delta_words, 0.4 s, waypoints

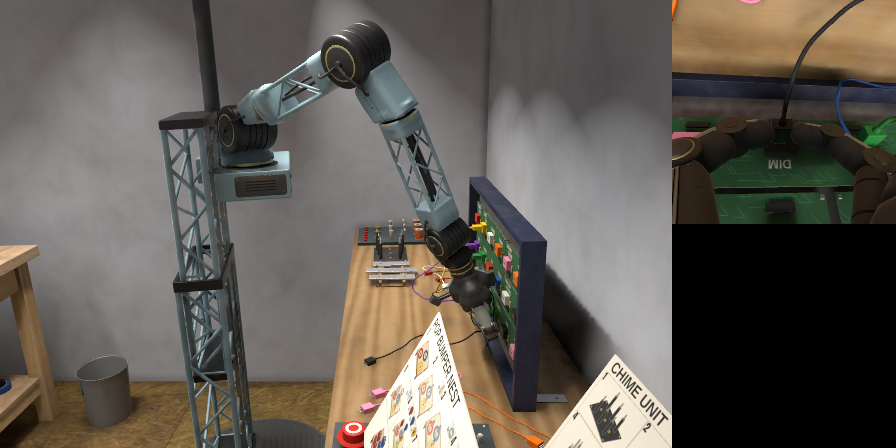R 353 646 1216, 40 92 4, 3 -6 100, 14, tips 0 -21 158, 30 122 159, 0 16 160, -30 123 159. Base. Camera 753, -1 28 96, 100 5 0

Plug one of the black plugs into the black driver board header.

R right 8 down 2 tipaway 0 close 14t500509495i500500500m500485491r500500500 B500500499
